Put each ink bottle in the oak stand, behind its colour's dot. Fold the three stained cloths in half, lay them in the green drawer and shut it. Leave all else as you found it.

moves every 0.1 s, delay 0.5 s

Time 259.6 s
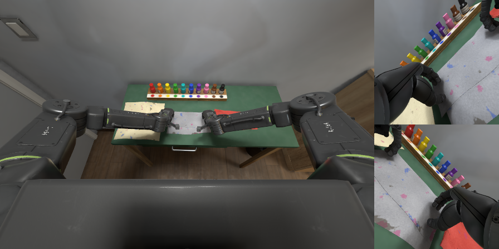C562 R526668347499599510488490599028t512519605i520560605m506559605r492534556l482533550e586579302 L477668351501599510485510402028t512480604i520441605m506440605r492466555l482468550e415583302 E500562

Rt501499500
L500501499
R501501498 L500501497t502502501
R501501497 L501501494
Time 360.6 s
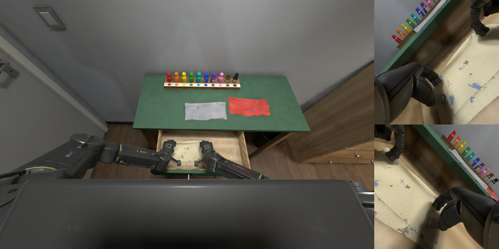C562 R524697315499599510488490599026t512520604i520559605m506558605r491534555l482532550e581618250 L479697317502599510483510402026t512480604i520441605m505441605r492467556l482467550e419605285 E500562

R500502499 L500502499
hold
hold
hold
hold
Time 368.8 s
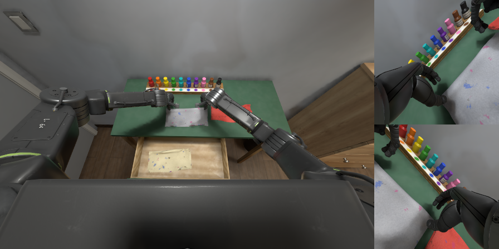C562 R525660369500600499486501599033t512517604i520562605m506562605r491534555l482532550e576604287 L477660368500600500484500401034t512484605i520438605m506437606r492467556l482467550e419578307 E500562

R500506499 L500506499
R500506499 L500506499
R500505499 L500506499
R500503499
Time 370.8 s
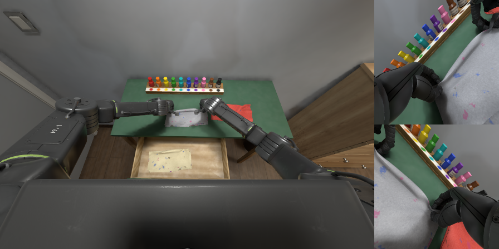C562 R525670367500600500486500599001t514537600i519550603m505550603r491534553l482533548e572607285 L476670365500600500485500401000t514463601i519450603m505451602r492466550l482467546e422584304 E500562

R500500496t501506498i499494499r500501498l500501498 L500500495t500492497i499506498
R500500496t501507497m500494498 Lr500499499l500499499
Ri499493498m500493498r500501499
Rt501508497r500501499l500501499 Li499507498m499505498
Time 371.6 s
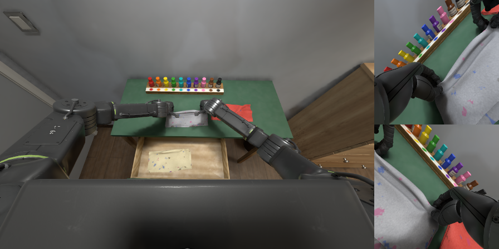C562 R525670365500600500486500599000t514537601i519549605m506548604r492534548l482534543e574608284 L476670363500600500485500401000t515463601i519451604m506452603r492464547l482465543e420584304 E500562

R500490495t501510496i499492497m499493497 L500489496
R500485494m499492497 L499484495t500490496i499508498
R501482494i499492497 L500482494
R500481494t501511496 L500481494m500507497e493489503
R500481494 L500481494i499508497e493488503
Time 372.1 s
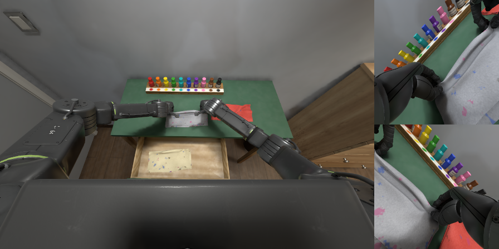C562 R525669364500600500486500599000t514537602i519548605m505547605r491536547l482535543e574608283 L476670362500600500485500401000t515463602i520451605m505452604r492464547l482465543e420584304 E500562

R500481494i498492497m500493496 L500481494t500489495
R500481493e510495501 L500481493m499507497
R500480491t501512495 L500480492
R501479489 L500479490
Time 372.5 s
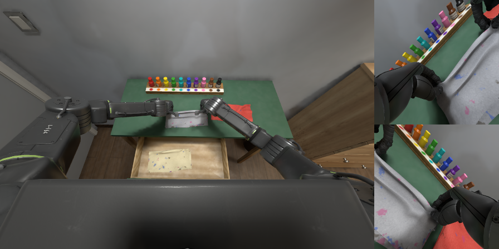C562 R525664363500600500486500599000t514536602i520547605m504546605r491536547l482535543e577607283 L476664361500600500485500401000t515464602i520451605m505452604r492464547l482465543e417581304 E500562

R500477486 L499477489500501501500i498508497
R501475485500501500500 L500475488
R500474484 L499475488500501500500
R500475484500501500500 L500475488500501500500t500488495e490486499
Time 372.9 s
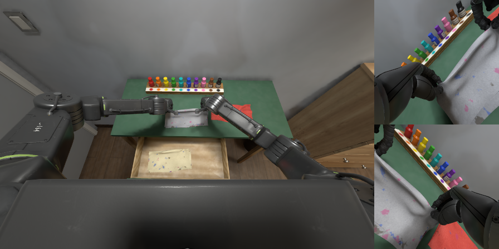C562 R525657361500600500486500599000t514536603i520547605m504546605r491536547l482535543e580606282 L476657359500600500485500401000t515464602i520452605m506453604r492464547l482465543e413577304 E500562

R500477484500501500500 L499477489500501500500e490486499
R500479486 L500479490e492487500
R501483489 L499483491500501500500
R501487492 L500487493
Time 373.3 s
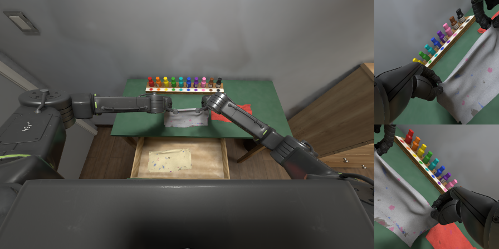C562 R525649356500600500487500599000t514536603i520547605m505546605r491536547l482535543e584605281 L476649355500600500484500401000t515464602i520452605m505453604r492464547l482465543e409573303 E500562

R500492495 L500492496
R500496497 L500496498
hold
hold
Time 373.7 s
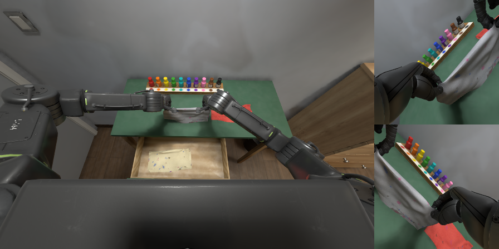C562 R525641351500600500487500599000t514536603i520547605m505546605r491536547l482535543e587604280 L476641352500600500483500401000t515464602i520452605m505453604r492464547l482465543e406569303 E500562

hold
hold
hold
hold
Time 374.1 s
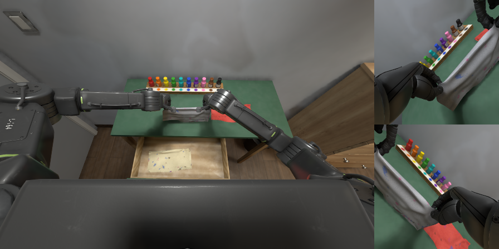C562 R525639350500600500488500599000t514536603i520547605m505546605r491536547l482535543e587604280 L476639351500600500482500402000t515464602i520452605m505453604r492464547l482465543e405568303 E500562

hold
hold
hold
hold
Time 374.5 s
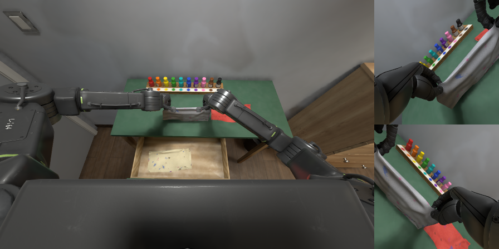C562 R525639350500600500487500599000t514536603i520547605m505546605r491536547l482535543e587604280 L476639351500600500482500402000t515464602i520452605m505453604r492464547l482465543e405568303 E500562

hold
hold
hold
hold
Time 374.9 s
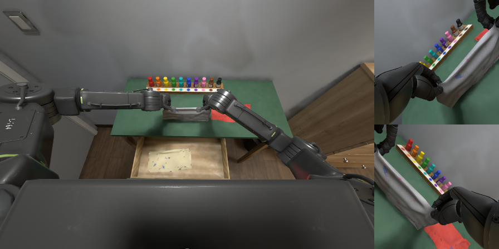C562 R525639350500600500487500599000t514536603i520547605m505546605r491536547l482535543e587604280 L476639351500600500482500402000t515464602i520452605m505453604r492464547l482465543e405568303 E500562

Re494505497
Re483517487
Re470528477
Re459533471
Re452532470
Re446528471
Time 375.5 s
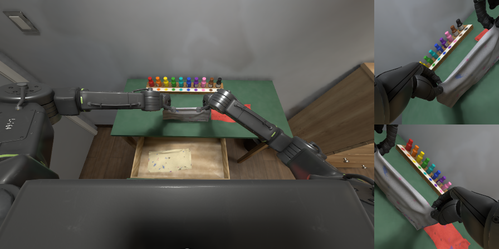C562 R525639350500600500487500599000t514536603i520547605m505546605r491536547l482535543e587604279 L476639351500600500482500402000t515464602i520452605m505453604r492464547l482465543e405568303 E500562

Re442523473
Re438517475
R500500497500501499500e441511478 L500499498
R500500492e462506483 L500499493
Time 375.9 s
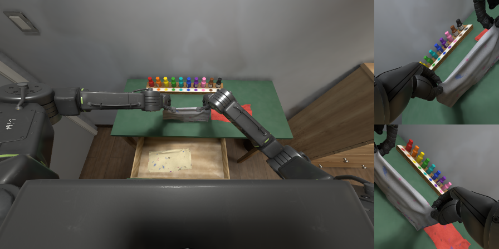C562 R524639350499600500487500599000t514536603i520547605m505546605r491536547l482535543e575615271 L476640351500600500482500402000t515464602i520452605m505453604r492464547l482465543e405568303 E500562

R500500486e483504485 L500499487
R501500480e484504479 L500500480
R501500475e475503472 L501500475
R500500470e471502467 L500500469
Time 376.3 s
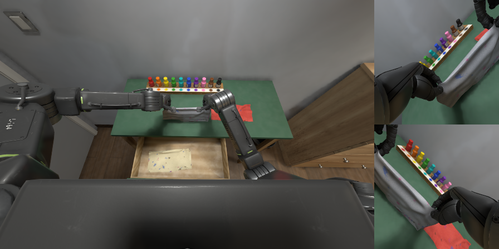C562 R525639350499600500487500599000t514536603i520547605m505546605r491536547l482535543e554622262 L476640351500600500482500402000t515464602i520452605m505453604r492464547l482465543e405568303 E500562

R500500467e478501465 L499500466
R500500465e488501466 L500500464
R501500464 L500501464
R501500464 L501501464
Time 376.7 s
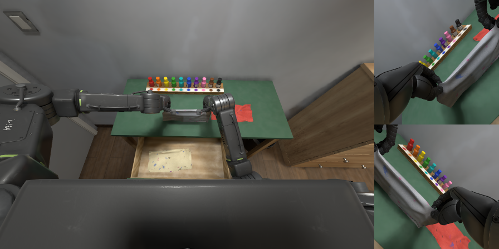C562 R525640345500600500488500599000t514536603i520547605m505546605r491536547l482535543e546623254 L476640346500600500482500402000t515464602i520452605m505453604r492464547l482465543e403569301 E500562

R501501465e513500469 L501501464
R500503465e522500470 L500503464
R500505465e529499471 L500505465
R500509465e529498471 L500509466
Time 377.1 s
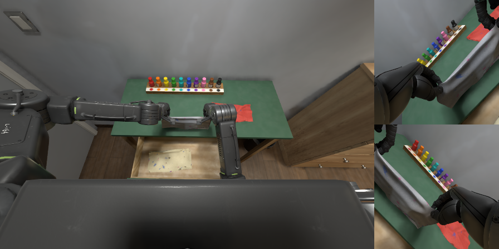C562 R525640334500600500488500599000t514536603i520547605m505546605r491536547l482535543e541624241 L476640335500600501483501402000t515464602i520452605m505453604r492464547l482465543e401571298 E500562

R500513466e525496470 L501512467
R500517468e525494471 L500516468
R500520470e528492475 L500519470
R500522472e535492481 L500522472
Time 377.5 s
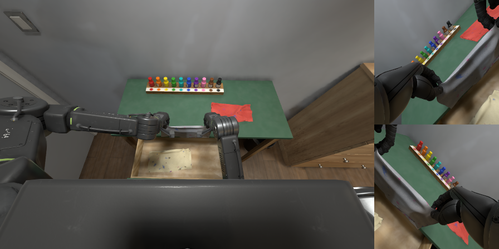C562 R524641322500600500488500599000t514536603i520547605m505546605r491536547l482535543e547624230 L475641323500600501482501402000t515464602i520452605m505453604r492464547l482465543e399574295 E500562

R501524473e537491485 L500524473
R501524474e528490483 L500524474
R501524474e517489479 L500524474
R500523475e509489478 L500523475
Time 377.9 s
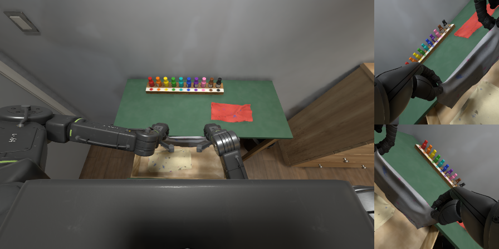C562 R524645311500600500488500599000t514536603i520547605m505546605r491536547l482535543e556621220 L475645312500600500483500402000t515464602i520452605m505453604r492464547l482465543e399579292 E500562

R500522477 L500522477
R500520482 L500520481e502516488
R500518485 L500518485e500516484
R500516488 L500515489e499514484
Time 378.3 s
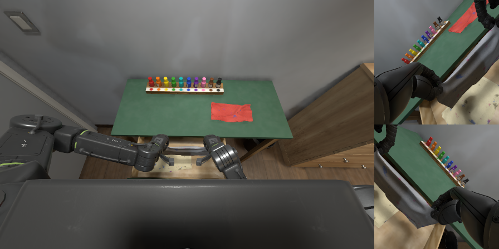C562 R524654302500600500488500599000t514536603i520547605m505546605r491536547l482535543e566618213 L475654303500600500483500402000t515464602i520452605m505453604r492464547l482465543e400586289 E500562

R500514490 L500514491e499512485
R501514493 L500514493e500511487
R501515495 L500515494e501510489
R501516497 L500516496
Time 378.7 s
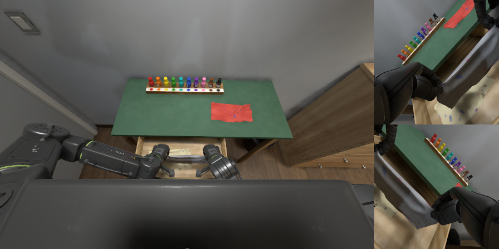C562 R524661294500600500488500599000t514536603i520547605m505546605r491536547l482535543e568615207 L475662295500600500482500402000t515464602i520452605m505453604r492464547l482465543e401592285 E500562

R500516498 L500515498
R500514499 L500514499
R500511500 L500512500
R501507500
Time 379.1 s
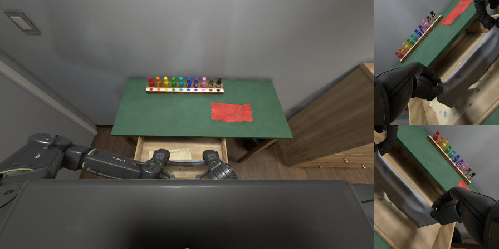C562 R524667291500600500488500599000t514536603i520547605m505546605r491536547l482535543e568614206 L475667292500600500482500402000t515464602i520452605m505453604r492464547l482465543e401596280 E500562

hold
hold
hold
hold
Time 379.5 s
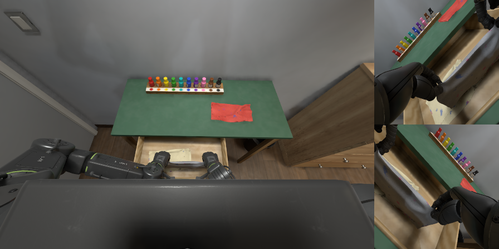C562 R523672291500600500488500599000t514536603i520547605m505546605r491536547l482535543e567614206 L475672292500600500482500402000t515464602i520452605m505453604r492464547l482465543e402598279 E500562

hold
L500500500
hold
hold
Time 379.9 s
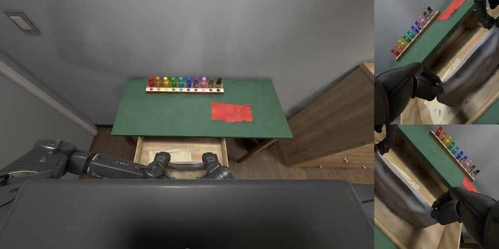C562 R524674291500600500488500599000t514536603i520547605m505546605r491536547l482535543e567614206 L475674292500600500482500402000t515464602i520452605m505453604r492464547l482465543e402598279 E500562

hold
hold
R500502503 L501502503
R500505507 L501504507
R500507510 L500507510
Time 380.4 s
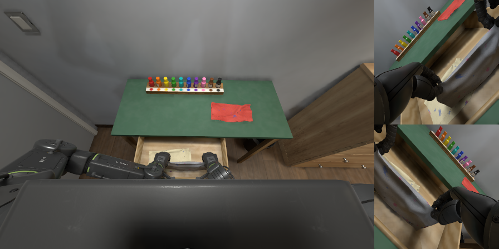C562 R524674291500600500488500599000t514536603i520547605m505546605r491536547l482535543e567614206 L475674292500600500482500402000t515464602i520452605m505453604r492464547l482465543e402598279 E500562

R501508510 L500508511
R501509511 L500509511
R501511511 L500511512
R501513513 L500512513
R501514513 L500513513
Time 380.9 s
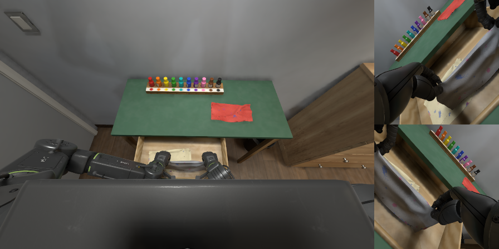C562 R524675293500600500488500599000t514536603i520547605m505546605r491536547l482535543e566615208 L475675294500600500482500402000t515464602i520452605m505453604r492464547l482465543e403598280 E500562

R501515514 L500514514e507501506
R500515513 L500515513
R500515513e503506519 L500514514
R501515513e508506521 L500514513
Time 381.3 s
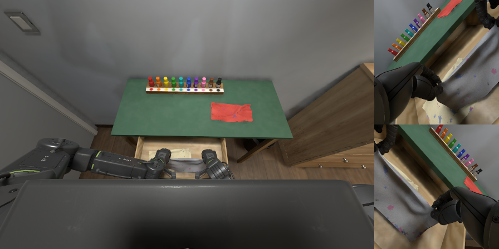C562 R524679297500600500488500599000t514536603i520547605m505546605r491536547l482535543e566618212 L475679298500600500482500402000t515464602i520452605m505453604r492464547l482465543e404599280 E500562

R502515513e507505521 L500513513
R501514513e501505518 L500513513
R501513512e498504514 L500512512
R500511510e497503512 L500511510
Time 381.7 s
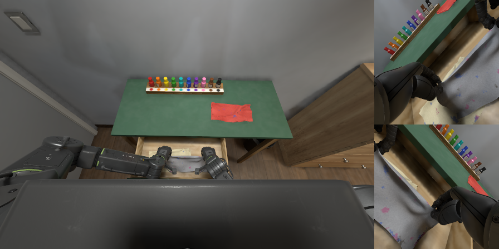C562 R524684302500600500488500599000t514536603i520547605m505546605r491536547l482535543e565620217 L475684303500600500482500402000t515464602i520452605m505453604r492464547l482465543e407600282 E500562

R501510509 L500510509
R500509508 L500509508
R501509508 L500509508
R500509508e501502513 L500508508
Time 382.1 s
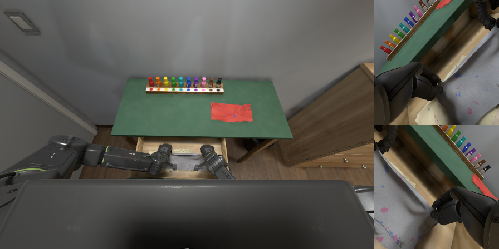C562 R524690307500600500488500599000t514536603i520547605m505546605r491536547l482535543e566621224 L475689308500600500482500402000t515464602i520452605m505453604r492464547l482465543e409601283 E500562

R501508508e504502514 L500508508
R501507507e505501514 L500507507
R501505504e503501509 L500505504
Re502500505
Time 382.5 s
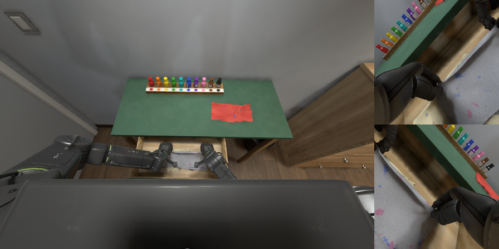C562 R524693310500600500488500599000t514536603i520547605m505546605r491536547l482535543e565622228 L475693311500600500482500402000t515464602i520452605m505453604r492464547l482465543e412602284 E500562

L500500500
hold
hold
R500495497 L500495497
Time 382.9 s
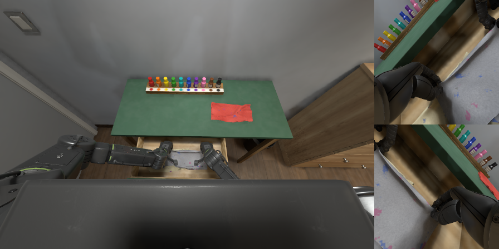C562 R524696313500600500488500599000t514536603i520547605m505546605r491536547l482535543e566623232 L475696314500600500482500402000t515464602i520452605m505453604r492464547l482465543e414603284 E500562

R500490494 L500490493
R500484490 L499484489
R501480487 L500480487
R501478486 L500478486e488491501
R500477486 L500477486
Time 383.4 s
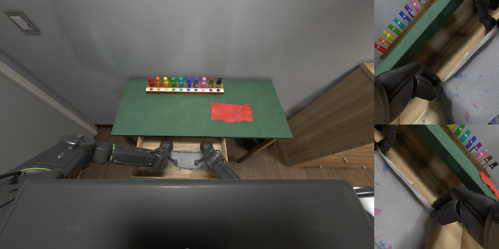C562 R524696313500600500488500599000t514536603i520547605m505546605r491536547l482535543e566623232 L475696314500600500482500402000t515464602i520452605m505453604r492464547l482465543e414603284 E500562

R500478485 L500477485
R500478485 L499477485
R500477485 L500477484
R500477484 L500477484
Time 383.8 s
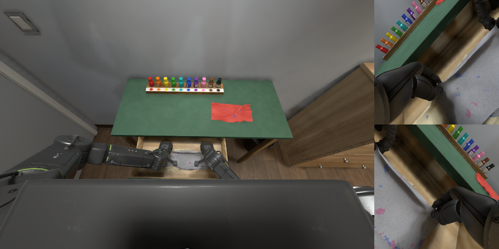C562 R524691310500600500488500599000t514536603i520547605m505546605r491536547l482535543e569622228 L475690311500600500482500402000t515464602i520452605m505453604r492464547l482465543e410601283 E500562

R500477484 L500477484
R500478484 L500477485e492493499
R500479483 L500478484e493494500
R500480483 L500480483
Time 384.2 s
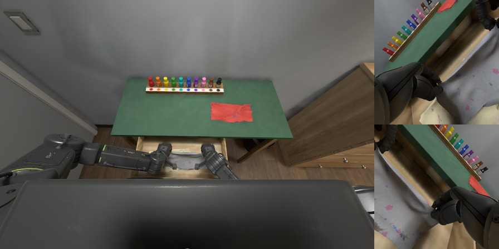C562 R524683305500600500488500599000t514536603i520547605m505546605r491536547l482535543e571620222 L475682306500600500482500402000t515464602i520452605m505453604r492464547l482465543e406598283 E500562

R500484482 L500484482
R500487482 L500488482
R500491482 L500492481
R500494481 L500494481
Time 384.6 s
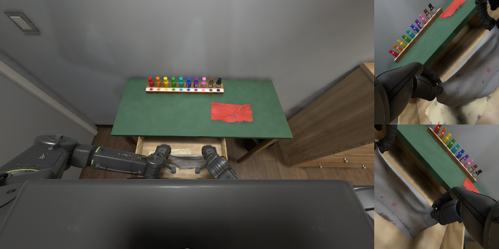C562 R524675299500600500488500599000t514536603i520547605m505546605r491536547l482535543e573618217 L475674301500600500482500402000t515464602i520452605m505453604r492464547l482465543e403596282 E500562

R500496481 L500496481
R500497481 L500497481e496507484
R500498483 L500498483e496508482
R500498486 L500498485e496507483
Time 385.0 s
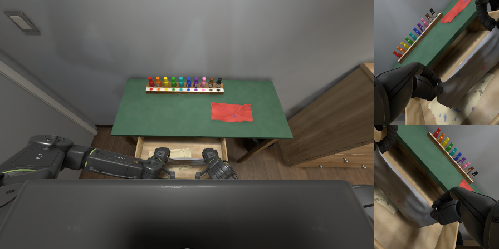C562 R524669293500600500488500599000t514536603i520547605m505546605r491536547l482535543e574615211 L475668295500600500482500402000t515464602i520452605m505453604r492464547l482465543e401596280 E500562

R501499491 Le498504490
L500499496
hold
R500500500
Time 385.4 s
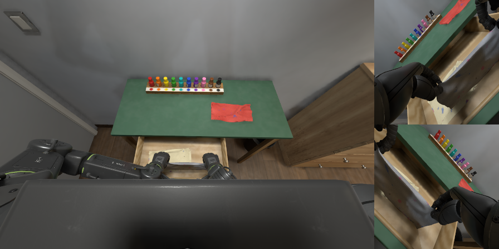C562 R524668287500600500488500599000t514536603i520547605m505546605r491536547l482535543e575612206 L474667288500600500482500402000t515464602i520452605m505453604r492464547l482465543e400598276 E500562

hold
hold
hold
hold
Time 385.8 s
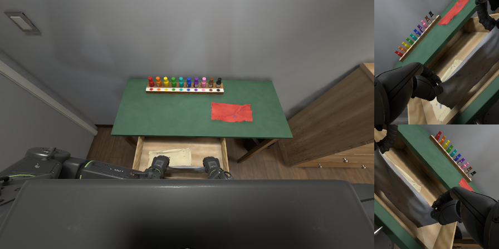C562 R524668284500600500488500599000t514536603i520547605m505546605r491536547l482535543e575611205 L475667286500600500482500402000t515464602i520452605m505453604r492464547l482465543e399599273 E500562

hold
hold
hold
hold
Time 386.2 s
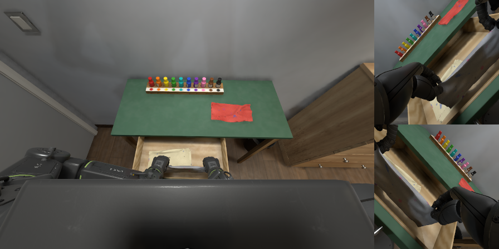C562 R523668284500600500488500599000t514536603i520547605m505546605r491536547l482535543e575611204 L474667285500600500482500402000t515464602i520452605m505453604r492464547l482465543e399599273 E500562

hold
hold
hold
hold
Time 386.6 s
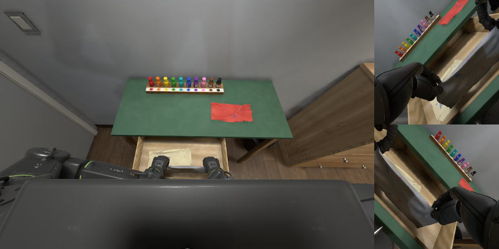C562 R523668284500600500488500599000t514536603i520547605m505546605r491536547l482535543e575611204 L474667285500600500482500402000t515464602i520452605m505453604r492464547l482465543e399599273 E500562

hold
hold
hold
hold
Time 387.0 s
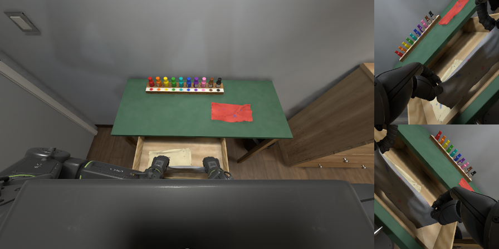C562 R523668284500600500488500599000t514536603i520547605m505546605r491536547l482535543e575611204 L474667285500600500482500402000t515464602i520452605m505453604r492464547l482465543e399599273 E500562

hold
hold
hold
R501504498 L500504498
R501508496e503499500 L500508496e500505492
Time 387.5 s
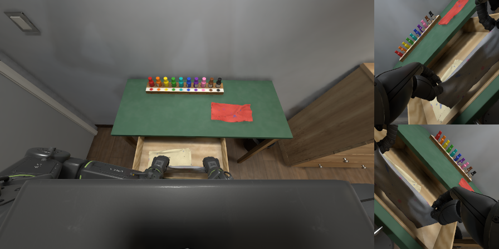C562 R523668284500600500488500599000t514536603i520547605m505546605r491536547l482535543e575611204 L474667285500600500482500402000t515464602i520452605m505453604r492464547l482465543e399599273 E500562

R501511495 L500511494e500507488
R500511495 L500512495e500507487
R500511498 L500511499e500505490
R500510503 L500510503e500504492
R501508510 L500507510e500503494
R501505515 L500504514e500501498
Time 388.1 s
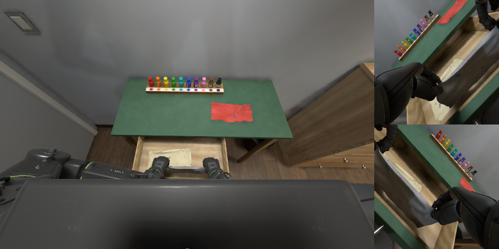C562 R524670283500600500488500599000t514536603i520547605m505546605r491536547l482535543e576611204 L474669284500600500482500402000t515464602i520452605m505453604r492464547l482465543e399600271 E500562

R501503517 L500502517
R501502518 L500502518
R501502518 L500503518
R501503518 L500503518
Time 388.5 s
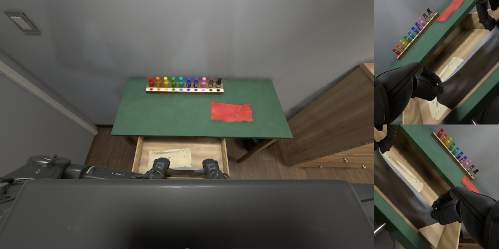C562 R524674284500600500488500599000t514536603i520547605m505546605r491536547l482535543e575612206 L474673285500600500482500402000t515464602i520452605m505453604r492464547l482465543e399602268 E500562

R501504518 L500503517
R501506517 L500505517
R501508516 L500508517
R501510516 L500510517
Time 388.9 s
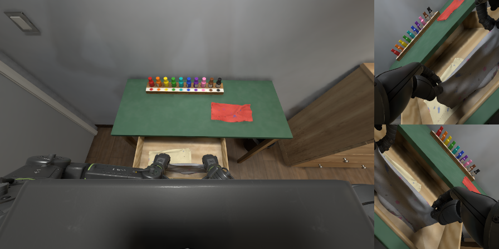C562 R524675290500600500488500599000t514536603i520547605m505546605r491536547l482535543e574615211 L474674291500600500482500402000t515464602i520452605m505453604r492464547l482465543e400602269 E500562

R501512515 L500512516
R501514515 L500514515
R501514514 L500515514
R500514514 L500515514e508502508
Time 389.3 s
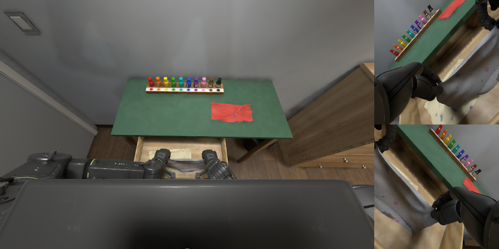C562 R524677297500600500488500599000t514536603i520547605m505546605r491536547l482535543e573617216 L475676298500600500482500402000t515464602i520452605m505453604r492464547l482465543e401602271 E500562

R500514513 L500514513
R501514513 L500514513
R501513511 L500513510
R501512509 L500512509
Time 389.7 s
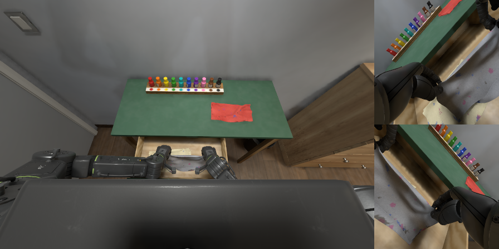C562 R524682302500600500488500599000t514536603i520547605m505546605r491536547l482535543e572619221 L475681303500600500482500402000t515464602i520452605m505453604r492464547l482465543e403603273 E500562

R500511508 L500511508
R501511508 L500511508
R501511508 L500511508
R501510508 L500511508
